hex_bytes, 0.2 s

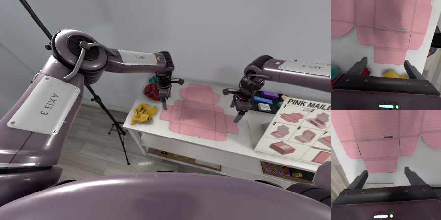R 398 530 356, 9 99 -9, 20 7 98, 104. L 13 528 438, 12 99 -10, -21 -7 -98, 104. Base. Head 0 54. Camera 611, 0 82 58, 100 0 0

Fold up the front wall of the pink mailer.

7F28049CC80580081A0DF8037CF9CE7EE81B8130DF800800800800800
